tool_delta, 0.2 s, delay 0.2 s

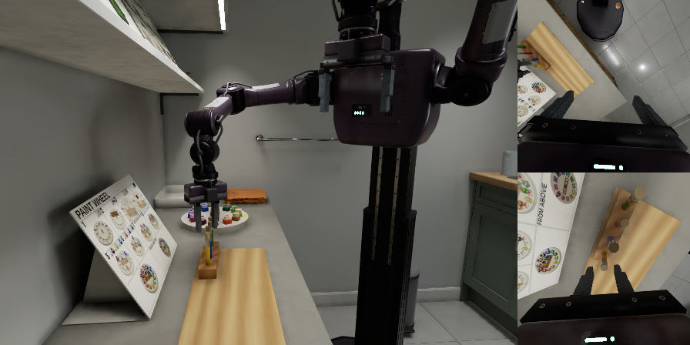R -145 311 857, 0 100 0, 84 0 54, 37. L 181 -16 626, 0 100 0, 78 0 -63, 110. Base. Camera 470, 0 18 98, 100 -1 0

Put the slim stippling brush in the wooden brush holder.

R500501531500500500489 L500501500500500500500 B500500500
